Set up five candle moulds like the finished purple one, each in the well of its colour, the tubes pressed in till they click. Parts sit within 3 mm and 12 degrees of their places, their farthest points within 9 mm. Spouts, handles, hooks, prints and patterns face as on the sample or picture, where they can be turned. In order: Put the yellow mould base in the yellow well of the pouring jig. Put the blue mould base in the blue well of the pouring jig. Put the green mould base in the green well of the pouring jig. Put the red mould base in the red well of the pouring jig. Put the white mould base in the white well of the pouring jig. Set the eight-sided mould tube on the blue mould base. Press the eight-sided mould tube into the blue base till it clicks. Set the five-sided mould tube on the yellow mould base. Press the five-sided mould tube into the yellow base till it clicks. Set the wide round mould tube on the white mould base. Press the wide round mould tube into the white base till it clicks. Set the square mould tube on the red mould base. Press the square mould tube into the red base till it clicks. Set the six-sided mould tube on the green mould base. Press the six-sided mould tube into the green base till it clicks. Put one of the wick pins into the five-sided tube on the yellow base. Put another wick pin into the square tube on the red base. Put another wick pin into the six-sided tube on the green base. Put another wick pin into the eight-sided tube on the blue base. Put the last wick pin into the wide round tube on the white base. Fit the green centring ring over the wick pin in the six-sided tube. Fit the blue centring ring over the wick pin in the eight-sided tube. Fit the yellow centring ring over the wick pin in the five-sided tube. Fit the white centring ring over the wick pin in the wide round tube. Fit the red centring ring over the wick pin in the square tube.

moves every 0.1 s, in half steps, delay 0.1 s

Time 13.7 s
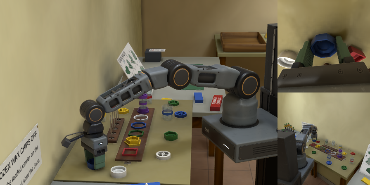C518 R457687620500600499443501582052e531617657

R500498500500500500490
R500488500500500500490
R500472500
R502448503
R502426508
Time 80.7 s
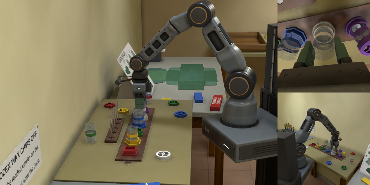C518 R498673728499600500513500599056e560570705

hold
hold
R500484500
R500458500
R500454500
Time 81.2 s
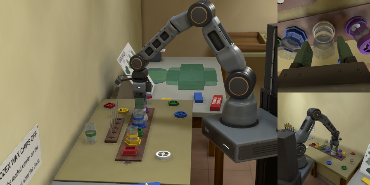C518 R498670728499600500513500599058e561569705

R500476500
hold
hold
R500500500500500500472
hold
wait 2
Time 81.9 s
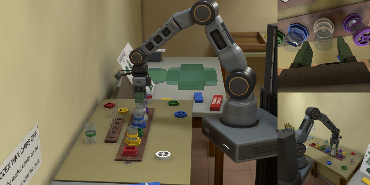C518 R498666728499600500513500599055e564567704

hold
hold
hold
hold
R500502500
R500506500
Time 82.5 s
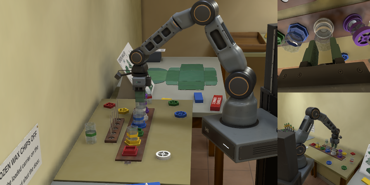C518 R498666728499600500513500599030e564567704

R500510500
R500516500
R500524500
R500534500
R500538500
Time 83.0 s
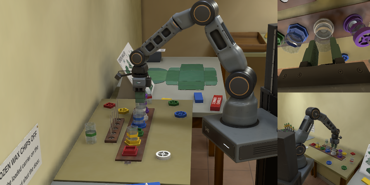C518 R498666728499600500513500599030e563568704

R500538500
R500530500
R500518500
R500506500
R500496500
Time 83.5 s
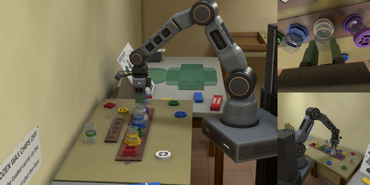C518 R498667728499600500513501599030e563568704

R500492500
R500494500500500500500
R500498500
hold
hold
